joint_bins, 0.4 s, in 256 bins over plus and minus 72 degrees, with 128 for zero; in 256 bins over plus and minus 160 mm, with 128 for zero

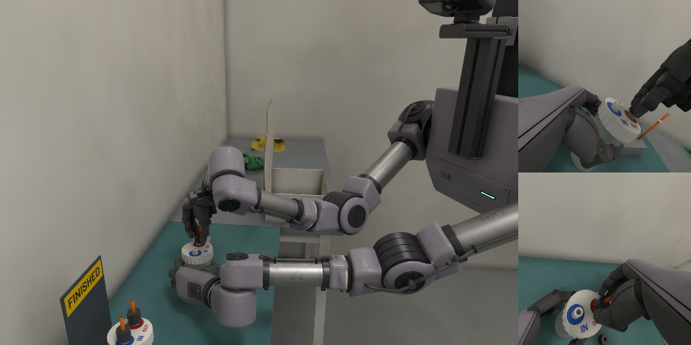R joints 52 -18 63 -48 -101 62, 655 -202 143, 0 1 -100, 43 -90 -1, 23, tips 15 28 124, 22 67 125, 5 66 125, -12 42 56, -28 40 51. L joints 51 -20 38 61 -53 0, 660 -180 73, -26 -93 -27, -96 27 -1, 56, tips 16 -13 124, 24 -84 125, 5 -85 125, -14 -84 121, -34 -77 109. Torso joints 406. Base. Camera 732 624 594, -25 -91 -33, -96 27 0

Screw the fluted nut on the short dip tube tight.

116 136 162 171 139 51 75 128 129 128 128 126 128 128 128 128 128 127 134 128 127 133 128 128 128 128 128 128 109 128 128 128 128 128 129 128 128 128 128 129 128 128 128 128 128 128 128 128
